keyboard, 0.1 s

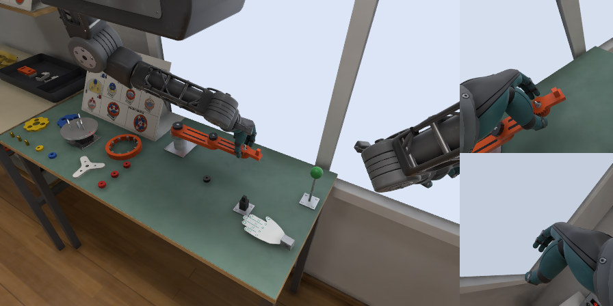R 437 453 459, 53 82 21, 76 -57 32, 55, tips 15 12 124, 24 82 125, 6 81 125, -10 41 66. L 43 637 754, 0 100 -1, -51 0 -86, 50, tips 16 -14 124, 24 -79 126, 7 -79 125, -10 -40 66. Base. Camera 1555, 0 66 75, 100 0 0

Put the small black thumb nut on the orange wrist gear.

R> a9 f3 w5 q3 j1 x3 thumb 0 3 0 index 0 -2 0 middle 0 -2 0 L> r11
